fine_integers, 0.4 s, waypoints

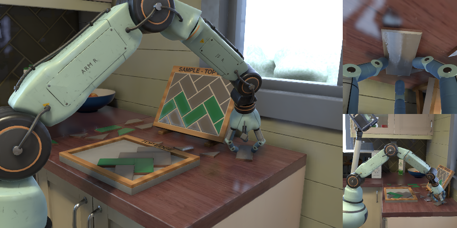R 641 -93 32, 41 17 -90, -4 98 17, 46, tips 0 -30 147, 27 16 147, -26 15 146. Base. Camera -251 -601 359, 71 67 -22, 68 -73 1
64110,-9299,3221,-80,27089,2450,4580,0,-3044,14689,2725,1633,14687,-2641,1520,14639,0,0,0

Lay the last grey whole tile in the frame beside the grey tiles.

64098,-9311,3517,-79,27090,2450,2450,0,-2328,14402,1757,1042,14292,-1825,1051,14326,27,3,3
